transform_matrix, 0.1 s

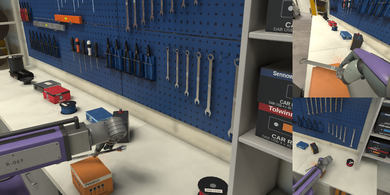R -12 507 1045, -30 -37 -88, -78 62 0, 0, tips 15 37 122, 16 62 122, 7 32 70, -8 28 65, -17 31 56. Camera 896 107 1646, -75 55 -35, 60 80 -3
matrix: -0.546 -0.783 -0.300 -0.012 -0.689 0.623 -0.371 0.507 0.477 0.004 -0.879 1.045; gripper: 0.000; thumb: 0.015 0.037 0.122; index: 0.016 0.062 0.122; middle: 0.007 0.032 0.070; ring: -0.008 0.028 0.065; little: -0.017 0.031 0.056

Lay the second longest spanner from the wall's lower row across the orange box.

matrix: -0.531 -0.799 -0.283 -0.011 -0.710 0.602 -0.366 0.503 0.462 0.006 -0.887 1.028; thumb: 0.017 0.052 0.115; index: 0.018 0.045 0.117; ring: -0.008 0.029 0.063; little: -0.016 0.031 0.057
